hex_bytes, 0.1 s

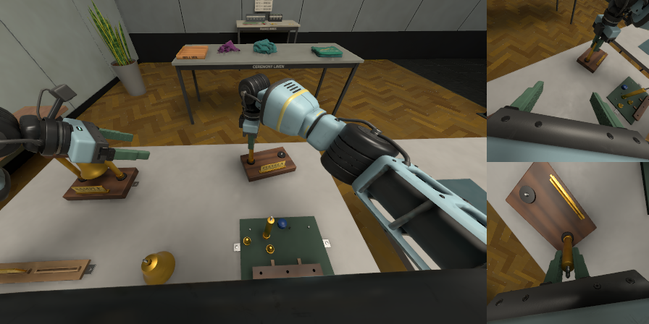R 31 412 469, 0 100 0, -21 0 -98, 19. L -279 281 312, 53 65 55, 73 -1 -69, 90. Base. Camera 1367, 0 74 67, 100 0 0

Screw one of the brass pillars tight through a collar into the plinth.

8008008008008007ECB1A8008008008008008002ED800800800
